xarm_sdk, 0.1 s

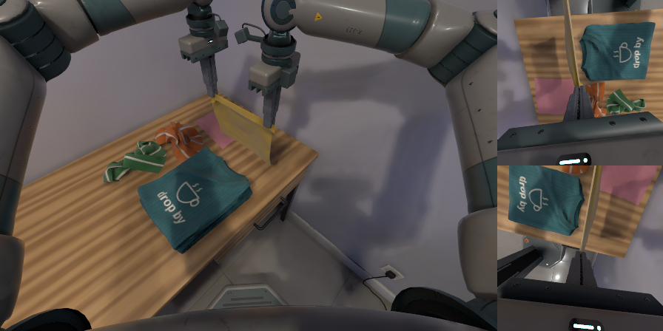R 556 -85 1128, 0 1 -100, 74 -68 -1, 2. L 712 80 1128, 0 0 -100, -73 68 1, 2. Base. Head -3 52. Camera 135 -8 1480, 61 -3 -79, -5 -100 0
right.set_servo_cartesian([556.2, -85.1, 1127.6, -179.6, -0.6, 47.5])
right.set_gripper_position(15)
left.set_servo_cartesian([711.8, 80.1, 1128.0, 179.7, -0.1, -132.8])
left.set_gripper_position(15)
base.move(0.0, 0.0, 0.0)
head.move(-2.9, 51.9)

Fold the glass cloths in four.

right.set_servo_cartesian([554.7, -83.9, 1127.7, -179.8, -0.4, 47.5])
right.set_gripper_position(1)
left.set_servo_cartesian([711.1, 83.0, 1128.3, 179.9, 0.0, -132.7])
left.set_gripper_position(2)
base.move(-13.2, 21.3, 4.9)
